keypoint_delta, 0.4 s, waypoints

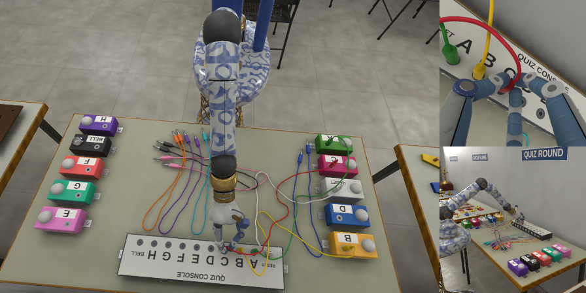R 41 742 83, 5 65 -76, -100 1 -6, 8, tips 0 -13 147, 8 4 147, -10 10 145. Base. Camera 844, 3 87 49, 100 -3 0

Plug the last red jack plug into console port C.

R500525499491502501508502502t500520490i476487483m517485488 B500500500
